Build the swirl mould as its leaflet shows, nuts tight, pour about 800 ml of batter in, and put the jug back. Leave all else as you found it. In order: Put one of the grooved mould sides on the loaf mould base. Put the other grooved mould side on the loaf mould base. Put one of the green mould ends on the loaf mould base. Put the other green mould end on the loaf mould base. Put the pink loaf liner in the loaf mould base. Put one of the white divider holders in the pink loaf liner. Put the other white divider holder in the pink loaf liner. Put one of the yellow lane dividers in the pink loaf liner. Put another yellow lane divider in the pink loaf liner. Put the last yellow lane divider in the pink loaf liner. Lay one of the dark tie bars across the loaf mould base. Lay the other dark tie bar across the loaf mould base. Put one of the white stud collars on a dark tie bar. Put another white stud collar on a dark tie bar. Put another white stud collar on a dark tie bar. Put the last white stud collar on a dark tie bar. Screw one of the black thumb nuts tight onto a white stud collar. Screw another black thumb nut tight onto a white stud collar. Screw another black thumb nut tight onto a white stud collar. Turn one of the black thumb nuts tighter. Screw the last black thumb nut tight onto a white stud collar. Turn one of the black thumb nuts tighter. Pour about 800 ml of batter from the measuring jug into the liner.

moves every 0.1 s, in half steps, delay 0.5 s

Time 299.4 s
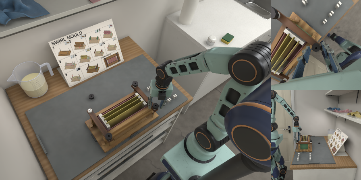C555 R546723382500600501599500514048e583589334

hold
hold
hold
hold
R498500499500540500500
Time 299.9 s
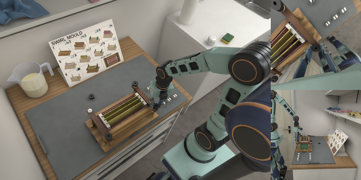C555 R546723382500600501598500520033e583589334

R498500499500572500500
R498500499500558500500
hold
hold
R497500500500502500500
hold
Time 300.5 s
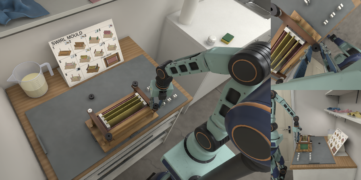C555 R546723382500600501600500502033e583589334

R497500500500502500515
hold
hold
hold
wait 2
R501482498
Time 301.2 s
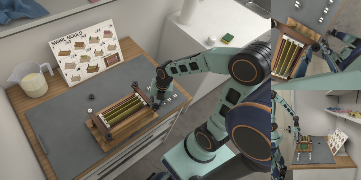C555 R546723382500600501599500485031e583589334

R501464498
R500472500
hold
hold
hold
